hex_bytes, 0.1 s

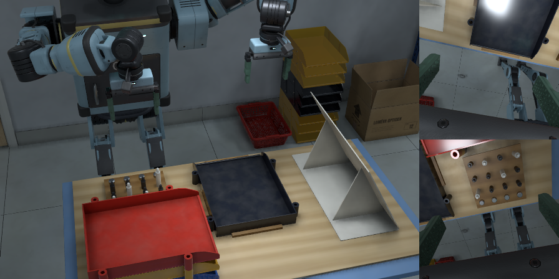R -207 851 1245, 0 100 0, -97 0 -24, 110. L 172 846 1428, -4 100 -2, -97 -4 -25, 110. Base. Camera 1240, 0 60 80, 100 0 0

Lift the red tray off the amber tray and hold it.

8008008008008008000007F07E286F7948207E6000800800800
